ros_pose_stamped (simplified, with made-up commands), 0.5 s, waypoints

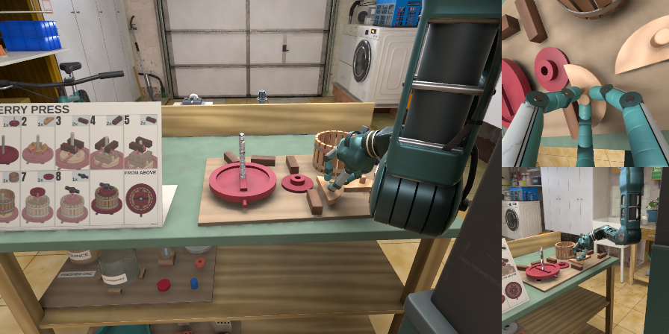R 407 -70 60, 42 22 -88, -78 -41 -47, 13, tips 0 -15 151, 13 8 152, -12 7 152. Base. Camera -198 272 458, 86 -17 -47, -20 -98 0
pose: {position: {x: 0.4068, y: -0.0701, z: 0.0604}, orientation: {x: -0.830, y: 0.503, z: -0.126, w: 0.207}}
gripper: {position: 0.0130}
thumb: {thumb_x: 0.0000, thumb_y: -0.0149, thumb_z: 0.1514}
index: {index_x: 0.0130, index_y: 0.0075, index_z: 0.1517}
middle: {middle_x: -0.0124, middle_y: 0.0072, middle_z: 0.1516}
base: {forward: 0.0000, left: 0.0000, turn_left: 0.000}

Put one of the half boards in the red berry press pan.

pose: {position: {x: 0.4404, y: 0.0014, z: 0.1272}, orientation: {x: -0.829, y: 0.502, z: -0.130, w: 0.209}}
gripper: {position: 0.0000}
thumb: {thumb_x: 0.0000, thumb_y: -0.0084, thumb_z: 0.1484}
index: {index_x: 0.0025, index_y: 0.0020, index_z: 0.1462}
middle: {middle_x: -0.0024, middle_y: 0.0017, middle_z: 0.1461}
base: {forward: -0.0002, left: 0.0000, turn_left: 0.000}
